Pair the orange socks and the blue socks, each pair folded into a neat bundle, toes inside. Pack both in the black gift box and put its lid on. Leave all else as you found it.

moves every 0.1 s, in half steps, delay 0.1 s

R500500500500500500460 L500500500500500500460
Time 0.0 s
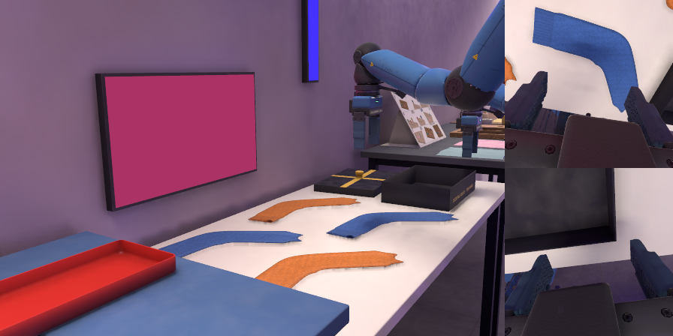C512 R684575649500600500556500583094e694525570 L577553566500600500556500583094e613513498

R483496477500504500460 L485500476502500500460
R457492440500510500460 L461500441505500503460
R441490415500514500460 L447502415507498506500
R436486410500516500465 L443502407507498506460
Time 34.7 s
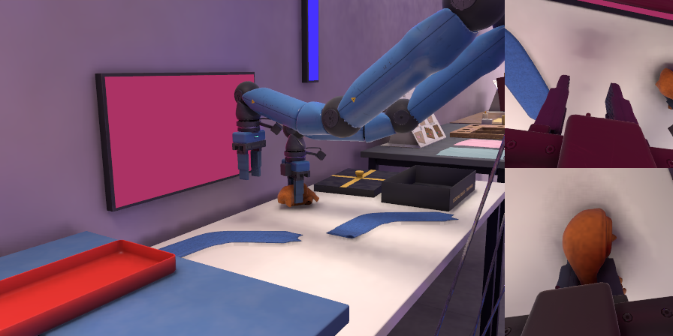C512 R533601615500600499455501589020e607535585 L497576583500600500560500580045e553529526

R537412511505500507500
R554418516506502513500 L501498496
R573438522508508514500 L486504475502500502500
R590458529508516514500 L472510452503502505500
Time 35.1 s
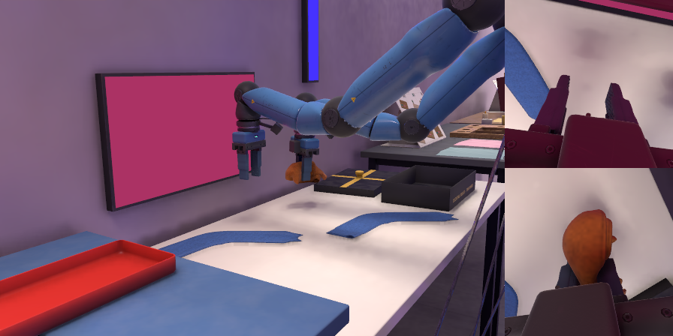C512 R540583617494600503456495590020e615543584 L497575582500600500560500580045e553529526

R598478531508522514500 L465512438503502505500
R602492532510528512500 L464512434503500505500
R605500534508530510500 L464514434505500507500
R605500534507530507500 L463512436505502507500
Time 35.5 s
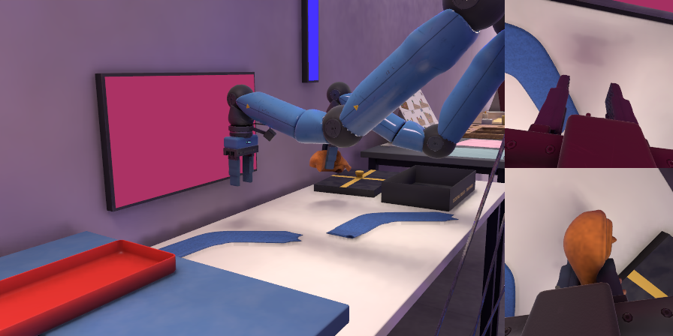C512 R561577623485598511471485595019e632554581 L490578570497600503561500579045e552535518

R605500534507530507500 L463512438503502505500
R605500534507530507500 L463512438503502505500
R605500534505530505500 L463512436503500507500
R605500534504530501500 L466512434503500507500
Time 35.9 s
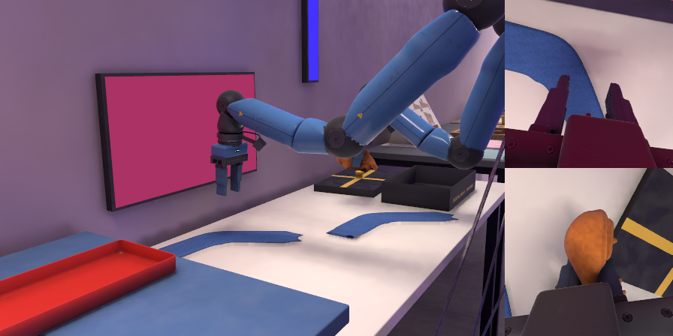C512 R584577631482596519493479598019e649560576 L482581556493600506562500578045e551539509

R605500534502532498500 L463512436505502505500
R607500535502532500500 L463514436505502505500
R607500535502530500500 L463512438503500505500
R605500534502530500500 L465512438503500505500
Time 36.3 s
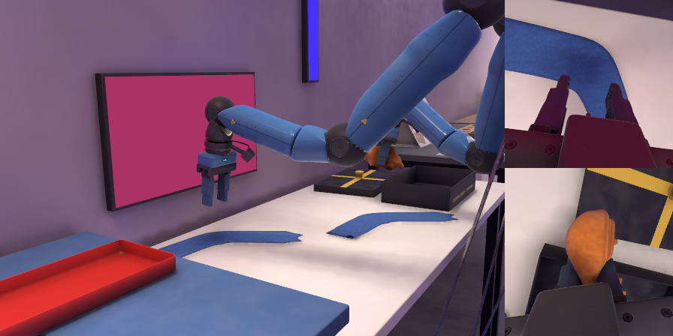C512 R607577638485596525515478596019e660563571 L474584542489599510563500578045e550542501

R605500534502530500500 L465512436503502507500
R607500537502530500500 L465512436503502507500
R607500535500532500500 L463512436505500505500
R607500535500532500500 L463512436505500505500
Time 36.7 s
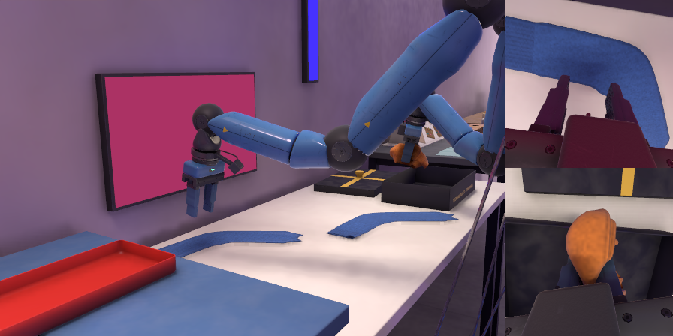C512 R631577645490595528536477590019e665564567 L466586529485598512564500577045e549543495

R603506534500532500500 L463510438503502507500
R598516533500532502500 L465512438503502507500
R575540524488522500500 L465512436505500505500
R544562514476510496500 L467510439503500505500
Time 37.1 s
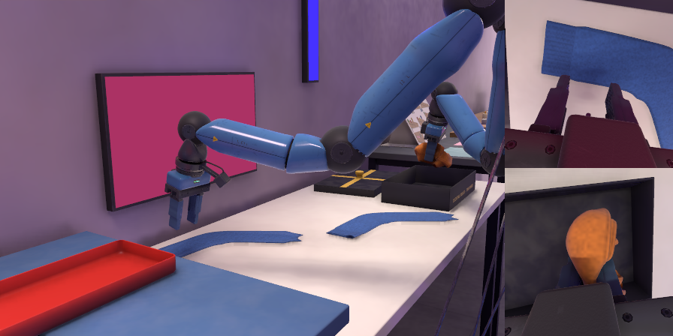C512 R653578652495595529556478580018e667564567 L457589515481597516564500577045e546542488

R519572508472504495500 L477506463
R506572501472502497500 L490502488
R500566500478500498500 L498500498500500502500
R500556500484500499500
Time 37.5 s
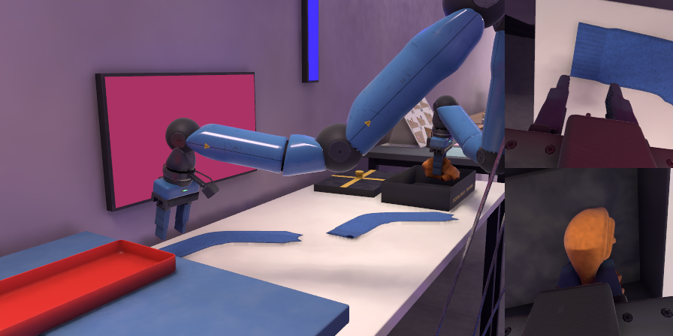C512 R659593653499599511560492580018e667563573 L452591506479596517564500576045e543541484

R500544500488500500500
R500534500490500498500
R500520500
hold
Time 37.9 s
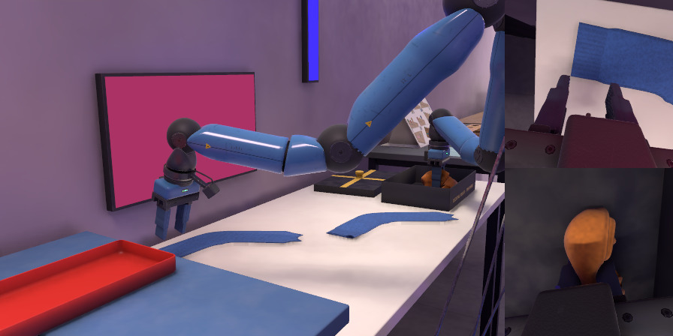C512 R659604654500600501559500581018e667563576 L452591506478596517564501576045e544541484

hold
hold
R500504498498500502540
R500504498498500502540
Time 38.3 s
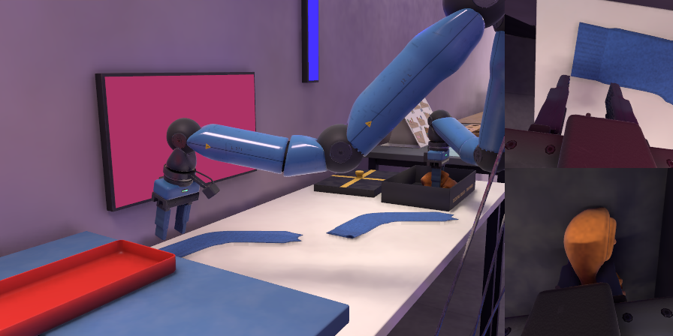C512 R659604654500600500559500581018e667563576 L452591506478596517564501577045e544541484

R500502498498502500540
R500502498500502500540
R500504498500500500540
R500502500500500500540
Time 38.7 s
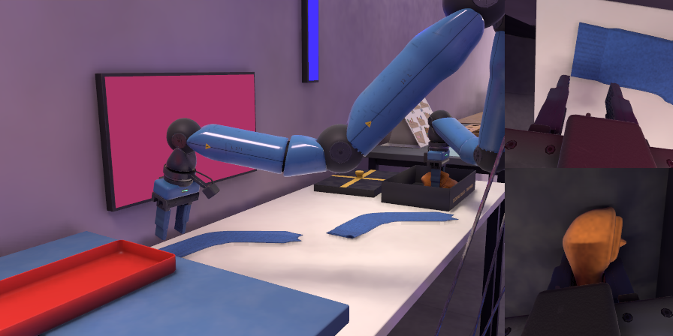C512 R659604653500600500560500580040e667563576 L452591506478596517564501577045e544541484

R500500500500500500533
hold
hold
hold
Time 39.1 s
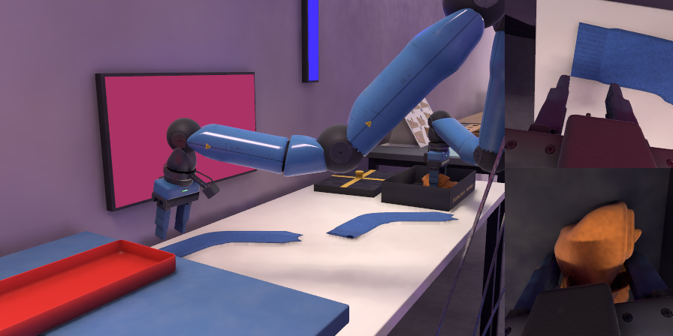C512 R659605653500600500560500580080e667563576 L452591506478596517564501577045e544541484

R500496500
R500476500508500501500
R500450500516500501500
R502426498524500503500
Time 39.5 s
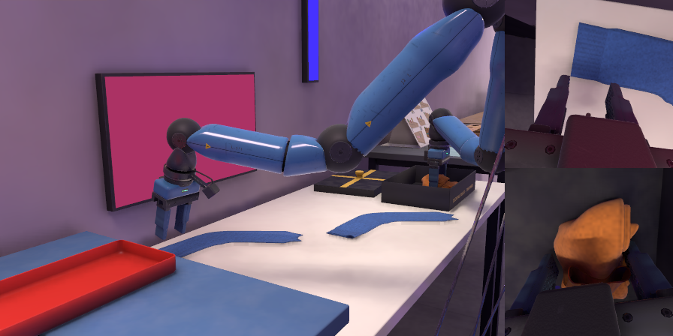C512 R659601654499600504560497580080e667563575 L452591506478596517564501577045e544541484

R498412498530500504500
R488416490531502506500
R474428477529506508500
R451454456517510509500
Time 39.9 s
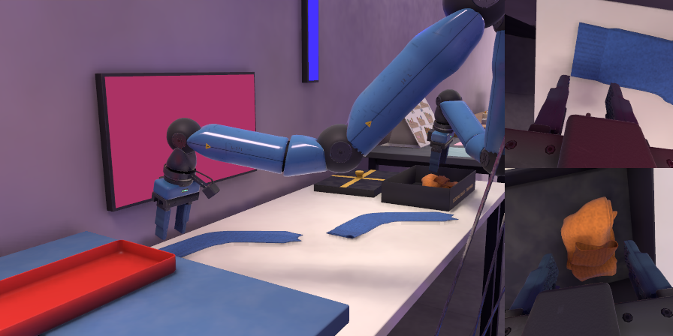C512 R657583652496597525561482577080e668564568 L452591506478596517564501577045e544541484

R428480438504514511500
R418494429500516512500
R418498427498518512500
R418498427497518514500
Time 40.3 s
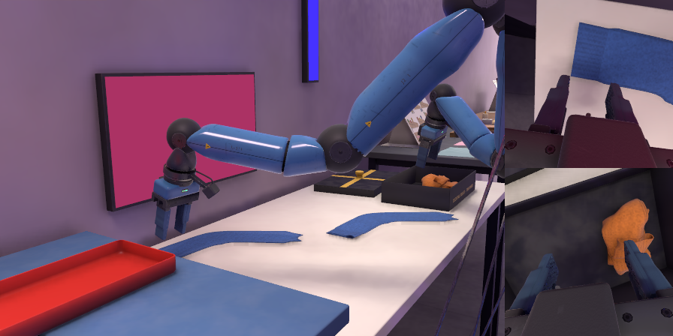C512 R642579639492595531570483569080e670564557 L452591506478596517564501577045e544541484

R418498427497516514500
R418500427497516514500
R418500427497516514500
R416500427497516514500
